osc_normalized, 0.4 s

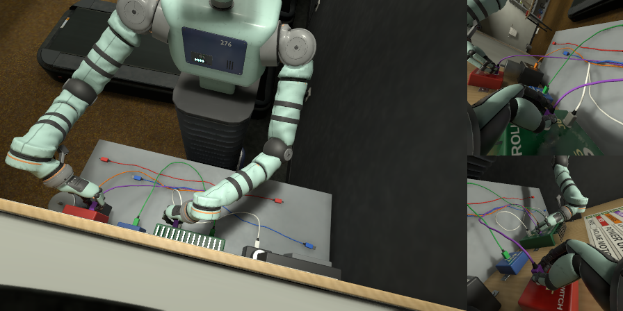R 553 -219 266, 39 0 -92, 0 100 0, 10, tips 15 27 105, 17 49 106, 5 49 106. L 533 -1 160, 30 3 -95, 3 100 4, 8, tips 16 -31 104, 21 -50 105, 6 -53 105. Base. Camera 625 134 960, -42 -1 -91, -21 97 9

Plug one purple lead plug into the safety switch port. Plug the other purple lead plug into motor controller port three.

[0.000, 0.000, 0.000, 0.000, 0.000, 0.000, 0.63, -0.005, -0.121, 0.043, -0.004, 0.081, 0.026, 0.016, 0.074, 0.027, 0.000, -0.001, -0.002, 0.000, 0.003, 0.000, 0.68, -0.003, 0.113, 0.046, 0.020, -0.072, 0.018, 0.004, -0.075, 0.025, 0.003, 0.000, 0.001]
